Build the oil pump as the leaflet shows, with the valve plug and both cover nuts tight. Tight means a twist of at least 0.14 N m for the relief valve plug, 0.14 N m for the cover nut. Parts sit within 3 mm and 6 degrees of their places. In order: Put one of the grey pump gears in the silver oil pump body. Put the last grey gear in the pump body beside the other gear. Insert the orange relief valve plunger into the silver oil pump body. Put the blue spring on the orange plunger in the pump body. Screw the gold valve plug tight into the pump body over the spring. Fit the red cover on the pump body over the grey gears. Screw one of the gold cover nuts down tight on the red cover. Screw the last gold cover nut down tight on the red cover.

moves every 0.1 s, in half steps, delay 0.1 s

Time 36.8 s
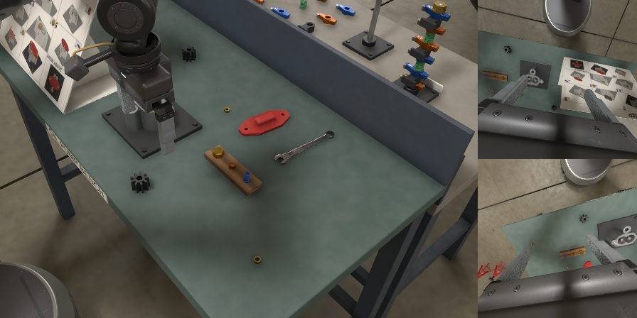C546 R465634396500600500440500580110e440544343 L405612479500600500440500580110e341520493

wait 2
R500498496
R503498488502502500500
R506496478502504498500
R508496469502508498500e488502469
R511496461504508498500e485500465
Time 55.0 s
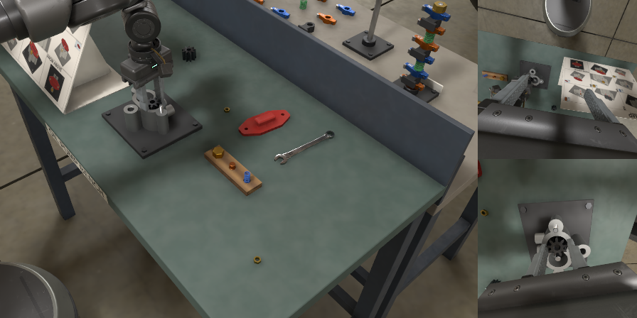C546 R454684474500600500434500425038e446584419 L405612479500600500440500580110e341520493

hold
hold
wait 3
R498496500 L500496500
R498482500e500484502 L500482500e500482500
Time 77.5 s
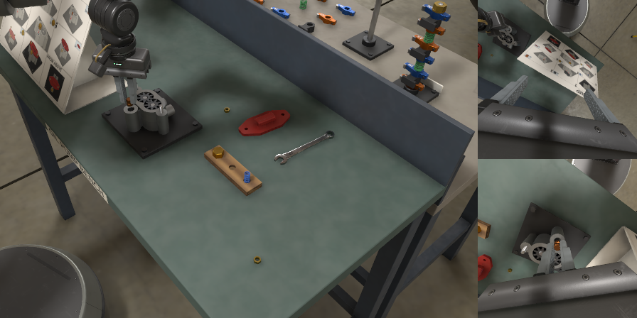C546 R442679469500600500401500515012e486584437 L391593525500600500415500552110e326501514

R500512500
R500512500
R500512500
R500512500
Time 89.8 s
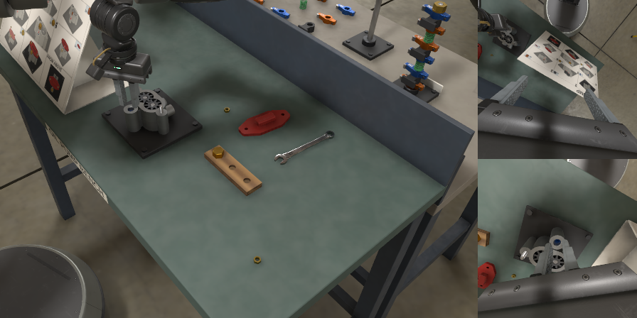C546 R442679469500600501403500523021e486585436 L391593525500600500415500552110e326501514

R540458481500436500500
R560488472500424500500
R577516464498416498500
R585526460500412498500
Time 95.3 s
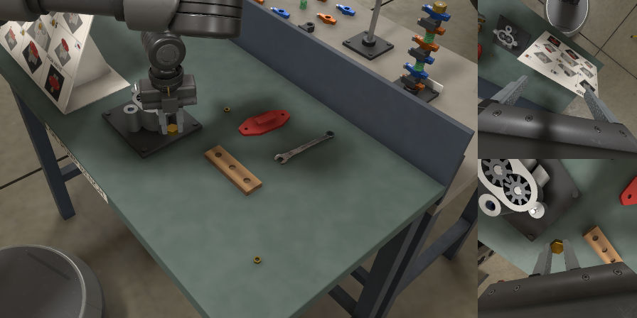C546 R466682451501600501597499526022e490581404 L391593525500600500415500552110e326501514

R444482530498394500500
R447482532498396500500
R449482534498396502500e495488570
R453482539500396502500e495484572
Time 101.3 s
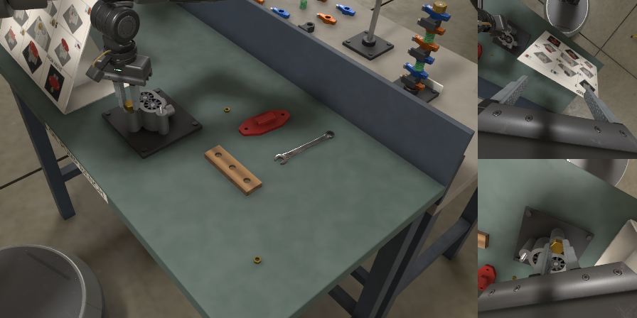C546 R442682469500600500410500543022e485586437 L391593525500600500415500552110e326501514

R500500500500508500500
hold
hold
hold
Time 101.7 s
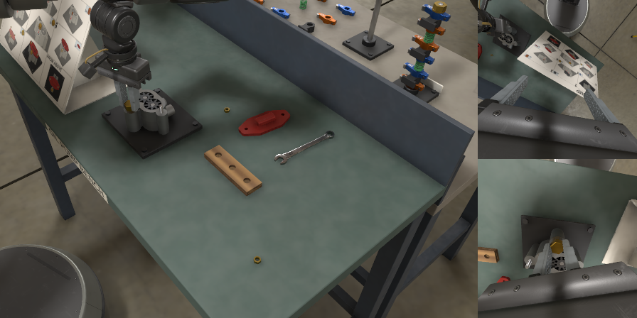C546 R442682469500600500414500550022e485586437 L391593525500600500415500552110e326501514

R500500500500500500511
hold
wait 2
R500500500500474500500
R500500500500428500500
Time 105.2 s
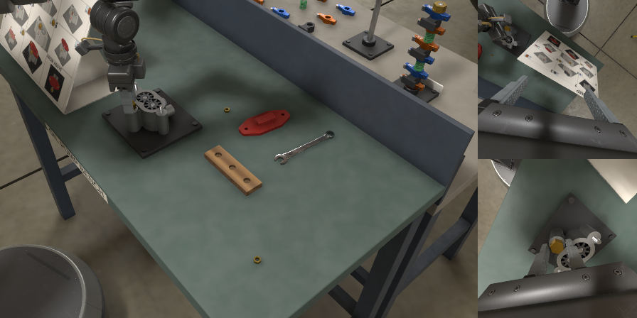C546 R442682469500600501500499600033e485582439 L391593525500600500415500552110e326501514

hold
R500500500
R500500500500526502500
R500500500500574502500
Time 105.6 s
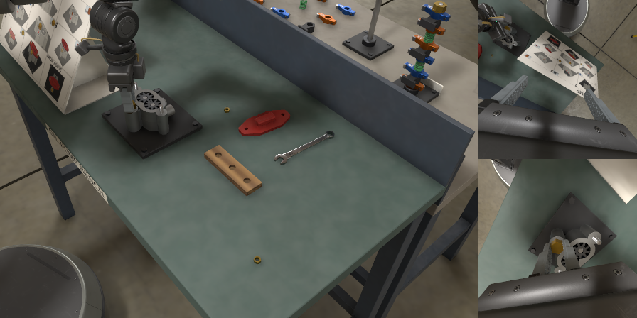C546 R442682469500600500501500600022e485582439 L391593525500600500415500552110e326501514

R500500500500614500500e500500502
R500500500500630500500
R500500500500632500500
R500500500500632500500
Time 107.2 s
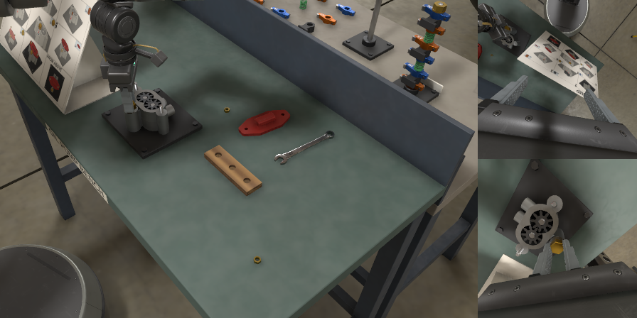C546 R442682469500600500480500402022e485585438 L391593525500600500415500552110e326501514

R500500500500632500500
R500500500502632500500e500504496
R500500500502632500500
R500500500500632500500
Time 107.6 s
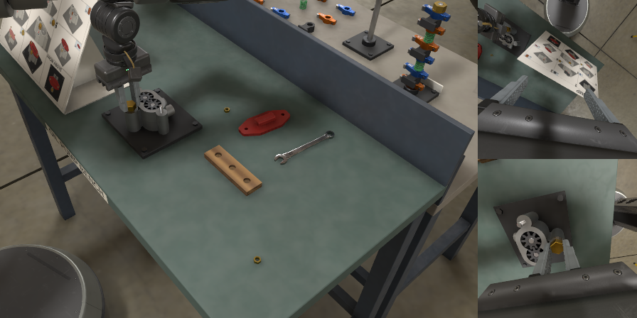C546 R442682469500600500418500443022e485586437 L391593525500600500415500552110e326501514

R500500500500632500500e500500500
R500500500500634500500
R500500500500608500500
R500500500500560500500
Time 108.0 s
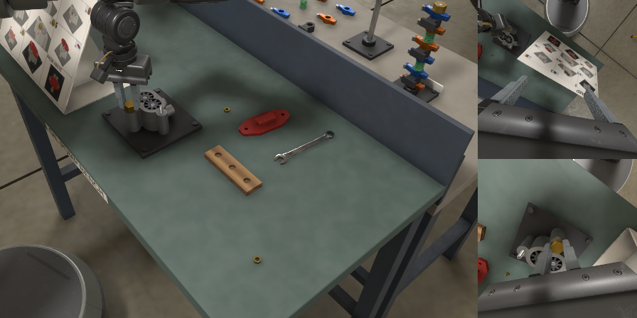C546 R442682469500600500407500537022e485587437 L391593525500600500415500552110e326501514

hold
hold
hold
R500500500500500500511
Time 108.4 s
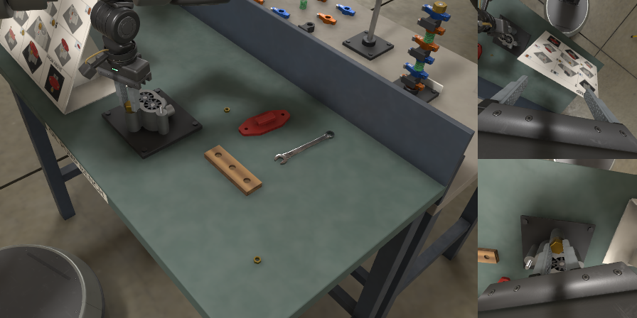C546 R442682469500600500414500551022e485587437 L391593525500600500415500552110e326501514

hold
hold
hold
R498500500500474500500
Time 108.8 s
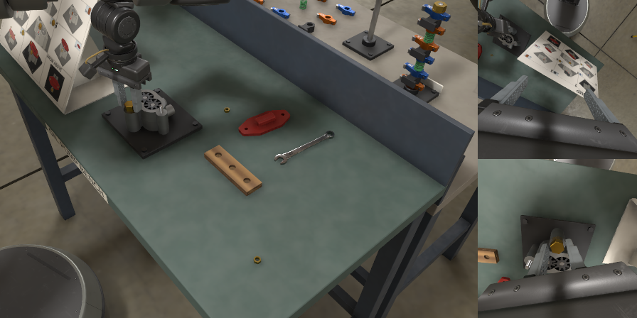C546 R442682469500600500414500551033e485587437 L391593525500600500415500552110e326501514

R498500500500428500500
R500500500500388500500e500492504
R500500500500370500500
R500498500500368500500
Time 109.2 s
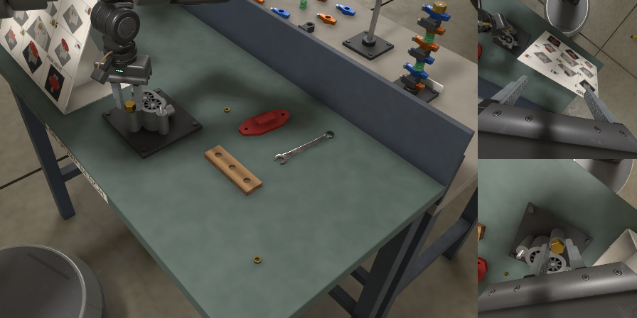C546 R442682469500600500400500503033e485587437 L391593525500600500415500552110e326501514

R500498500500368500500
R500500500500368500500e502492502
R500500500502368500500
R500500500502366498500
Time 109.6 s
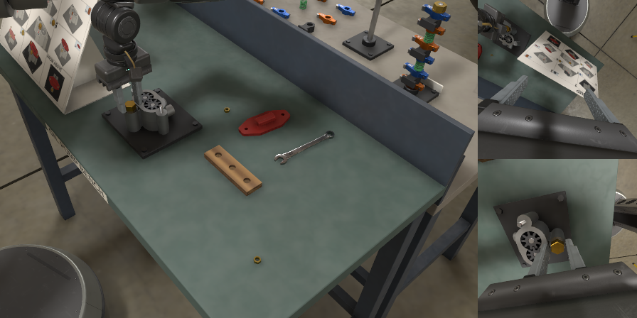C546 R442682469500600500441500419033e485585437 L391592525500600500415500552110e326501514

R500500500500368498500
R498500500500368498500e500498504
R500500500500368500500
R500498500500366500500e500492502
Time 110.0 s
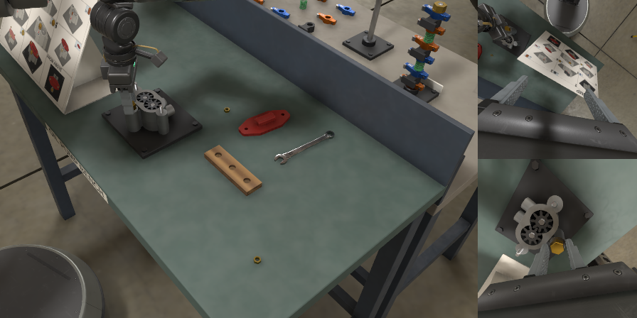C546 R442682469500600500525500403033e485585438 L391593525500600500415500552110e326501514

R500500500500368500500
R498500500500368500500
R498500500500368500500e500496502
R500500500500368498500
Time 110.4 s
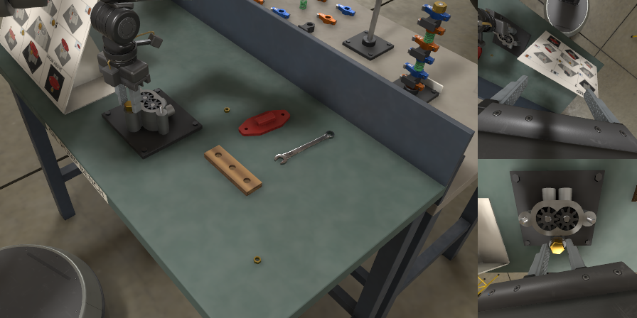C546 R442682469500600500585500447033e485585438 L391593525500600500415500552110e326501514

R500498500500366498500
R500500500500366500500e500494502
R500500500500368500500
R500500500500368500500
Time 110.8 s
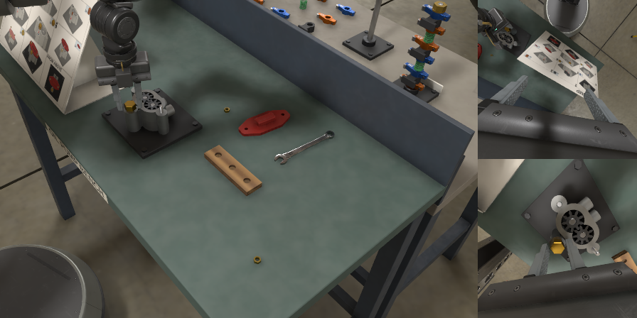C546 R442682469500600500591500541033e485583439 L391593525500600500415500552110e326501514

R500498500500368500500e498494504
R500500500500368500500
R500500500500368500500
R500500500500392500500
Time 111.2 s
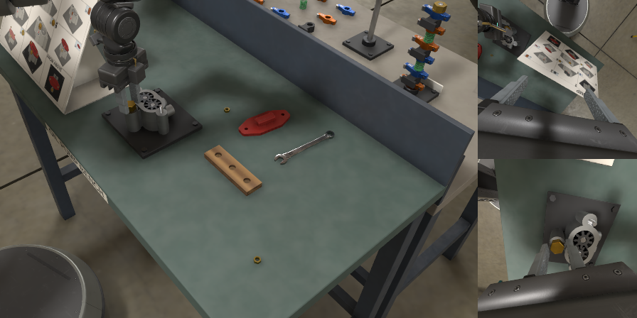C546 R442682469500600500538500593033e485583439 L391593525500600500415500552110e326501514

R500500500500440500500
hold
hold
hold
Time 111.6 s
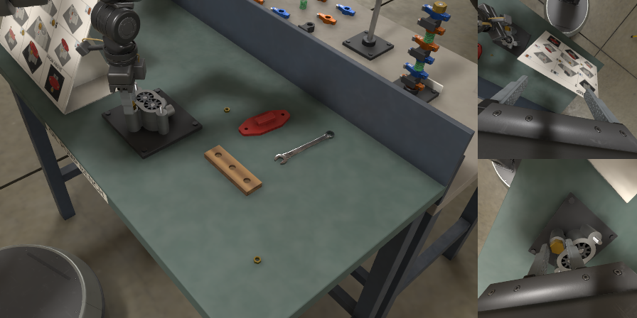C546 R442682469500600500501500600033e485583439 L391593525500600500415500552110e326501514

R498498500500500500479
hold
hold
R500500500
hold
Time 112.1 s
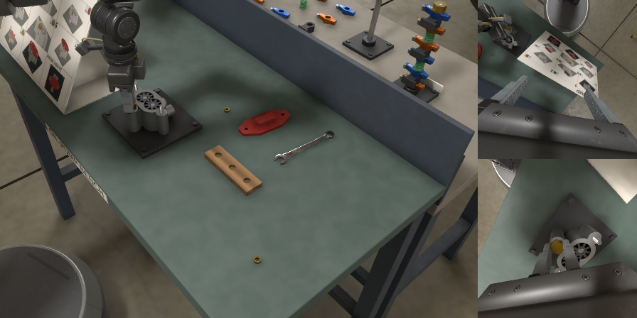C546 R442682469500600500501500600022e485583439 L391593525500600500415500552110e326501514

hold
R500500500500526500500e498496504
R500500500500574500500
R500500500500612500500
R500500500500630500500
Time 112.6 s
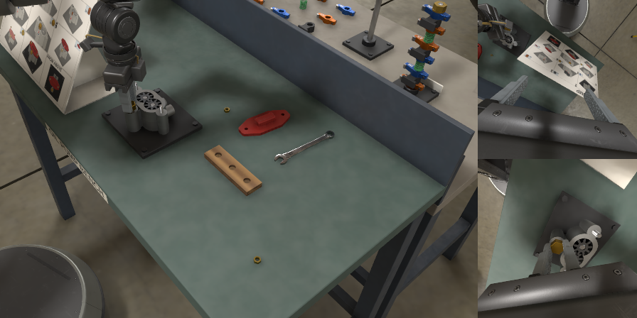C546 R442682469500600500539500592022e485583439 L391593525500600500415500552110e326501514

R500500500500632500500e500500500
R500500500500634500500
R500500500500634500500
R500500500500634500500
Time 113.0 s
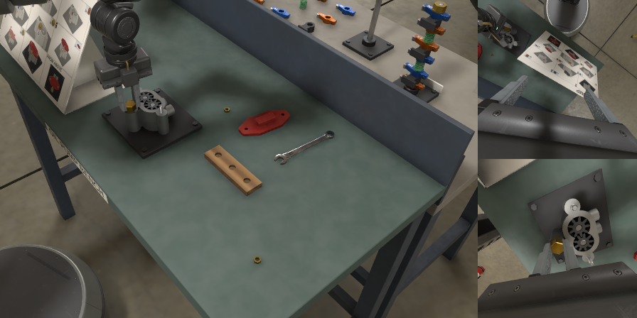C546 R442682469500600500592500539022e485583439 L391593525500600500415500552110e326500514

R500500500500632500500e500504500
R500500500500632500500
R500500500500632500500
R500500500500634500500e502504496
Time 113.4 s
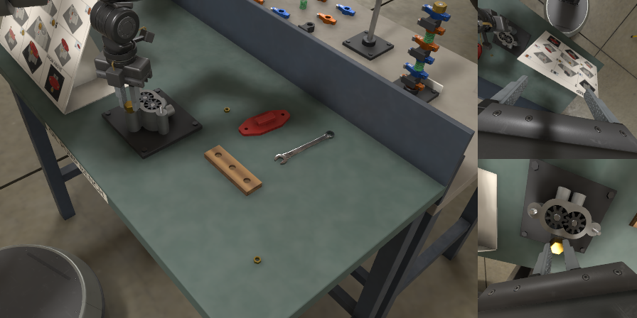C546 R442682469500600500584500446022e485585438 L391593525500600500415500552110e326501514

R500500500500634500500
R500500500500634500500e502500498
R500500500502634500500
R500500500502634500500e500500498
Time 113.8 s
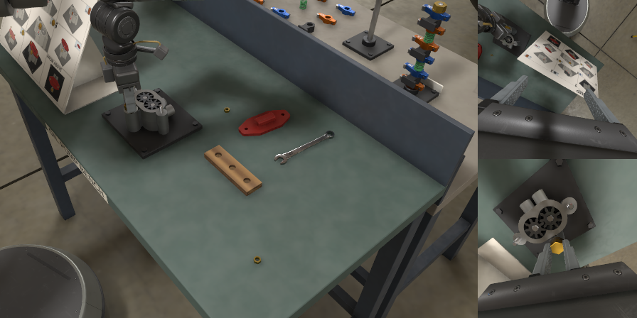C546 R442682469500600500512500401022e485585438 L391593525500600500415500552110e326501514

R500500500502632500500
R500500500502632500500
R500500500502634500500
R500500500502634500500e500502496
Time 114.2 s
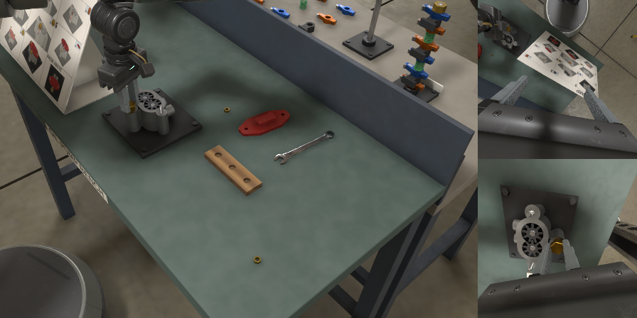C546 R442682469500600500440500420022e485586438 L391593525500600500415500552110e326501514

R500500500502634500500
R500500500502634500500
R500500500500634500500
R500500500500632500500e500504498
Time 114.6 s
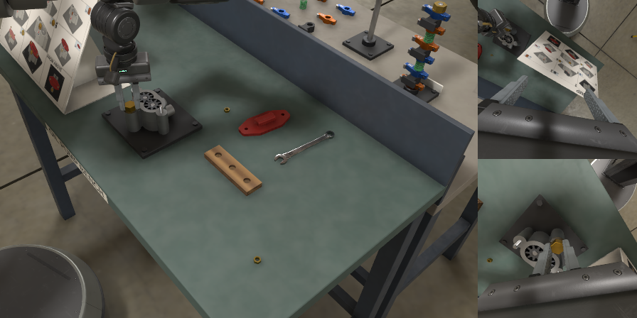C546 R442683469500600500400500495022e485587437 L391593525500600500415500552110e326501514

R500500500500606500500
R500500500500560500500
hold
hold
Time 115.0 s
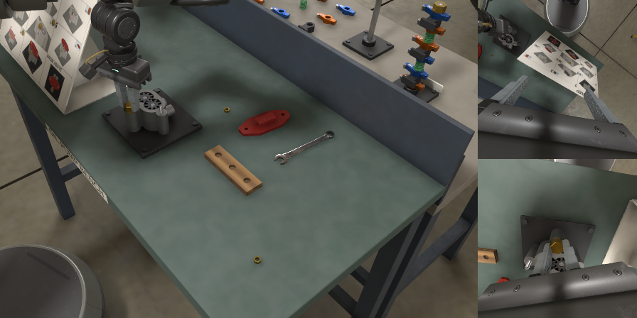C546 R442683469500600500414500551022e485587437 L391593525500600500415500552110e326501514

hold
R500500500500500500511
hold
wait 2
R500500500500476500500
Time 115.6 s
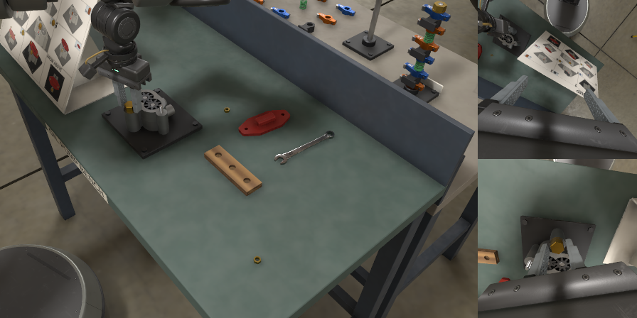C546 R442683469500600500414500552033e485587436 L391593525500600500415500552110e326501514

R500500500500436500500e498494506
R500500500500400500500
R498498500502384500500
R498500500502380500500
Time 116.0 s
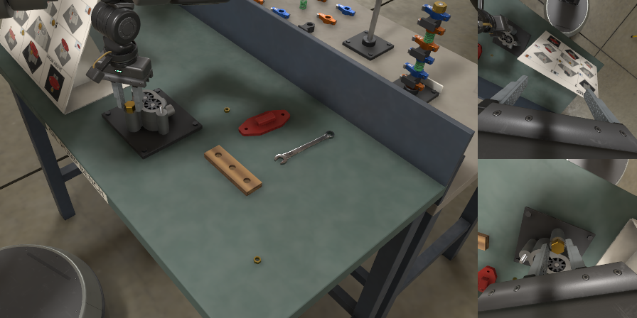C546 R442683469500600500402500519033e485587437 L391593525500600500415500552110e326501514

R498500500500380500500e500496504
R500500500500380498500
R500498502500380498500
R500500500500382500500e500494502
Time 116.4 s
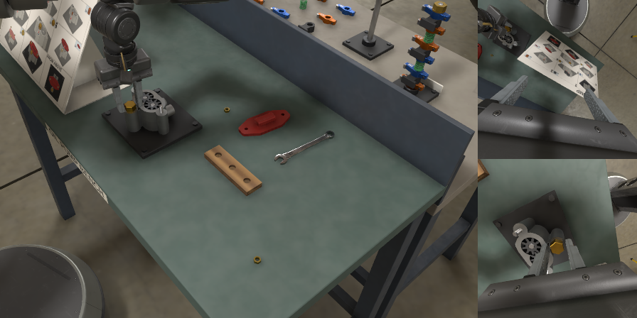C546 R442683469500600500423500436033e485586437 L391593525500600500415500552110e326501514

R500500500500382500500
R500500500500382500500
R500500500500380500500
R500500500500380500500e500492504
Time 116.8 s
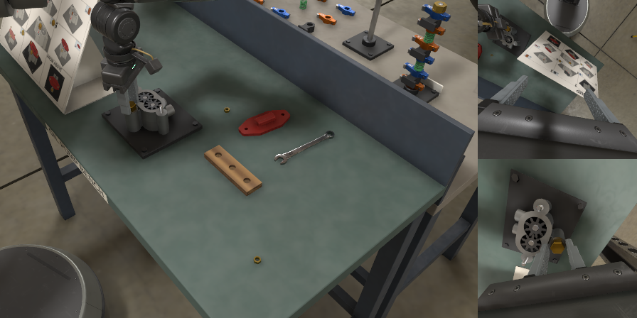C546 R442683469500600500491500400033e485586437 L391593525500600500415500552110e326501514

R500500500500382500500
R500498500500382498500
R498500500500382498500
R498500500500404500500
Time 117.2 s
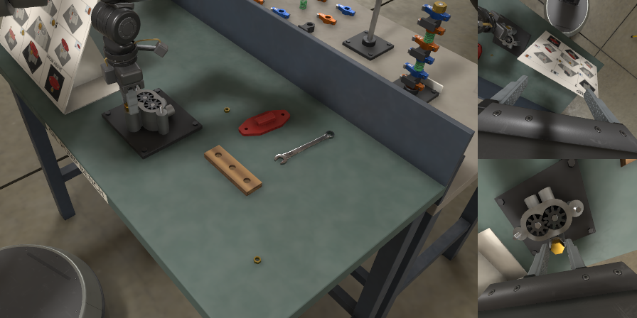C546 R442683469500600500556500417033e485585438 L391593525500600500415500552110e326501514

R500500500500446500500
R500500500500482500500
hold
hold
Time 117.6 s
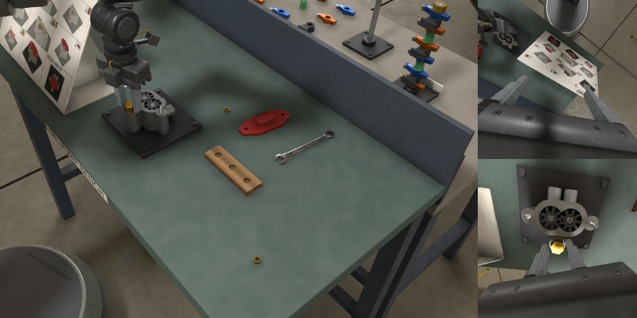C546 R442683469500600500586500448033e485585438 L391593525500600500415500552110e326501514

R500498500500500500479
hold
hold
hold
hold
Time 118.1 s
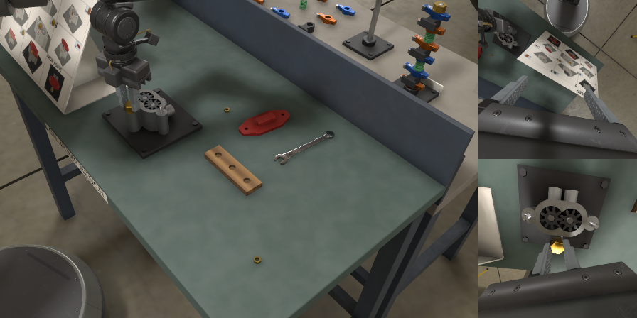C546 R442682469500600500586500449023e485585438 L391593525500600500415500552110e326501514

hold
R500500500500508500500
R500500500500550500500e502496500
R500500500500596500500
R500500500500626500500
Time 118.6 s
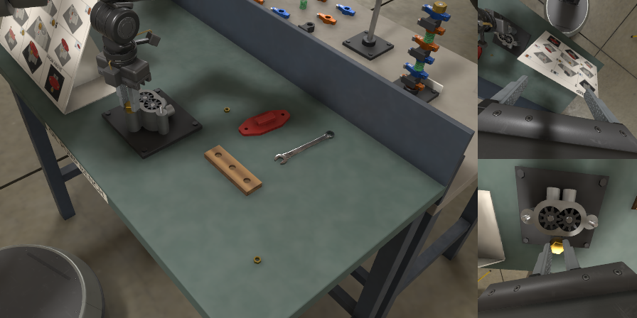C546 R442682469500600500580500440022e485585438 L391593525500600500415500552110e326501514

R500500500502632500500e500504496
R500500500502634500500
R500500500500634500500
R500500500500634500500e502506494
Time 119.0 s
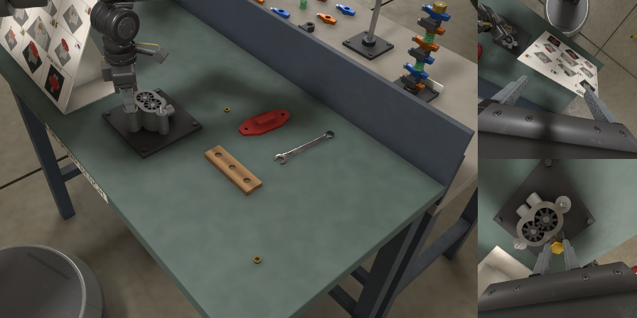C546 R442683469500600500509500400022e485585438 L391593525500600500415500552110e326501514

R500500500502632500500
R500500500502634500500e502498496
R500500500502630500500
R500500500502614500500
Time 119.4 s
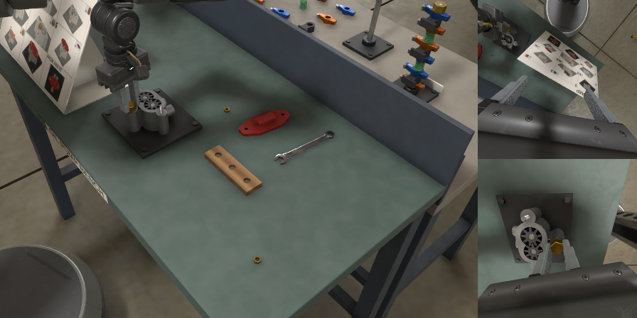C546 R442683469500600500429500430022e485586437 L391593525500600500415500552110e326501514

R500500500502594500500
R500500500500582500500
R500500500500576500500
R500500500500552500500
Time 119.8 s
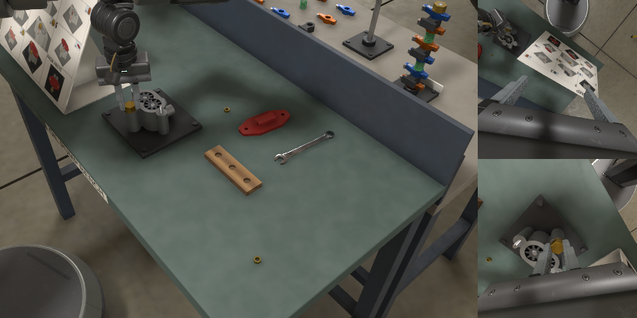C546 R442683469500600500401500489022e485587437 L391593525500600500415500552110e326501514

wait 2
R500500500500506500500
hold
R500500500500506500510
R500500500500506500509
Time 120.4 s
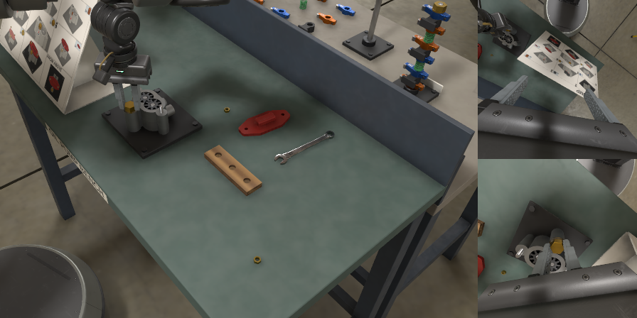C546 R442683469500600500400500510024e485587437 L391593525500600500415500552110e326501514

hold
hold
hold
R500500500500500500500
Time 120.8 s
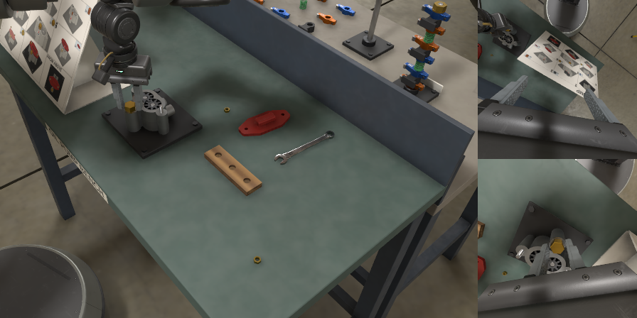C546 R442683469500600500401500512033e485587436 L391593525500600500415500552110e326501514

hold
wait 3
R500482500500502500500e502480502
R502466500500504500500
R514454501500510500500
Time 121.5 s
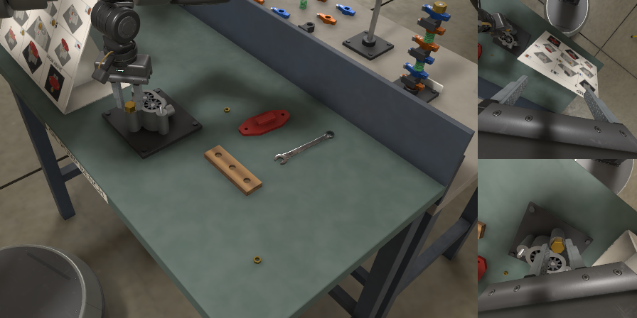C546 R442681469500600500401500513033e485587436 L391593525500600500415500552110e326501514

R530460502500516500512
R564476507500524500500
R594496509500530500500
R618506511500536500500
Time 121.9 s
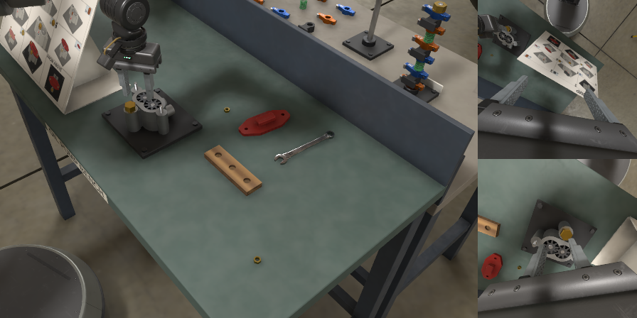C546 R450675470500600500403500524045e487580432 L391593525500600500415500552110e326501514

R625508511500538500500
R627508512500538500500
R627508512500538498500e504498478
R627508514500538498500e501498490
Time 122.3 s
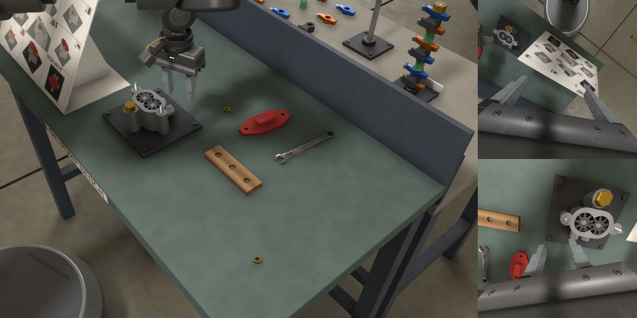C546 R477677473499600500414499550045e489580420 L391593525500600500415500552110e326501514

R627506514500538498500e500500504
R627508512500538500500e499506516
R625508511500538498500e496506528
R623510513500538498500e493510544
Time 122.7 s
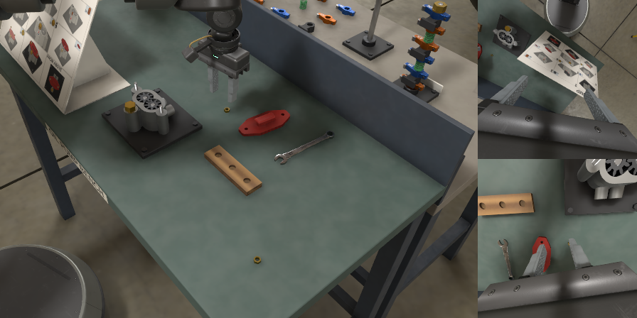C546 R501678475499600500429500570045e489581422 L391593525500600500415500552110e326501514

R613514515500536498500
R589530511500530498500
R562544507500524498500
R532546504500516498500
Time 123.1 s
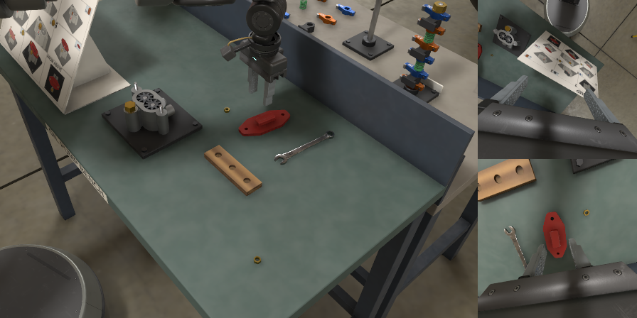C546 R519683477499600500445500584045e487586433 L391593525500600500415500552110e326501514

R512536503500510498500
R502520500
R498510500
R498502500500500500500
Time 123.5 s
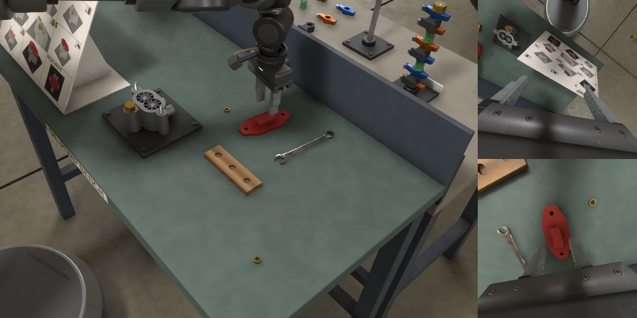C546 R521688477500600500449500586045e485589435 L391593525500600500415500552110e326501514

hold
hold
hold
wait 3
R500516500
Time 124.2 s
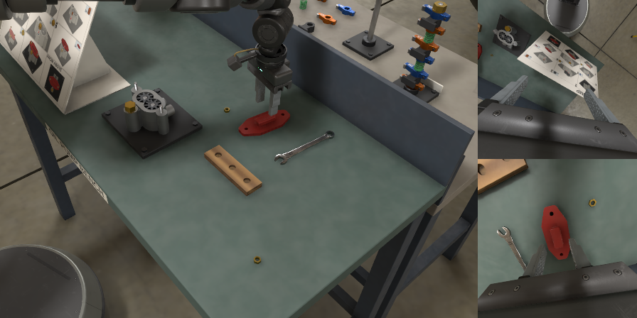C546 R521688477500600500449500586045e485590435 L391593525500600500415500552110e326501514

R498532500
R498544498
R500540500500502500500
R500534500
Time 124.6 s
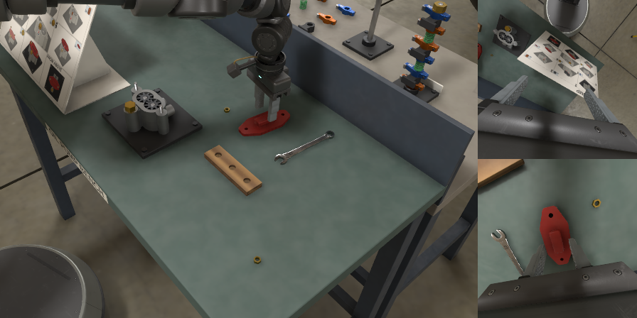C546 R521695477500600500449500586045e484594438 L391593525500600500415500552110e326501514

R498526500
R498516498
hold
hold
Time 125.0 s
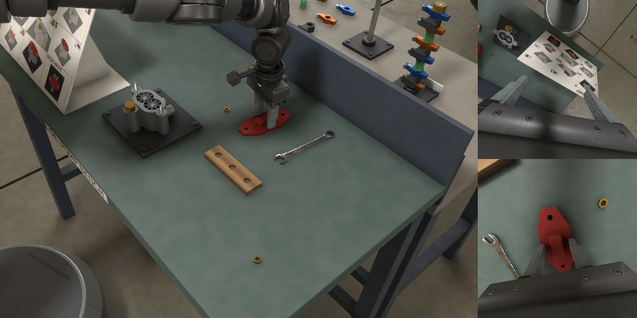C546 R521698477500600500450500586045e483597439 L391593525500600500415500552110e326501514

hold
R500500500500500500466
hold
hold
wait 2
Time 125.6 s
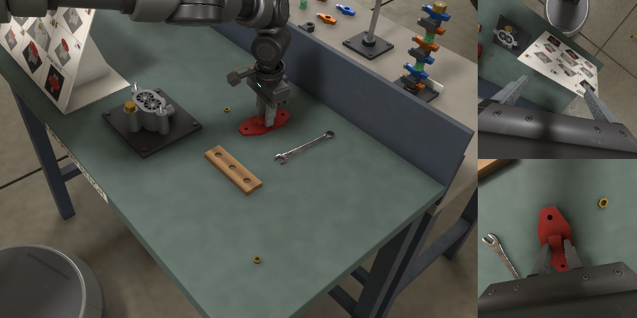C546 R521699477500600500450500586022e483597439 L391593525500600500415500552110e326501514

hold
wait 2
R498484500500494500500
R494470502500488500500
R476460502500474500500
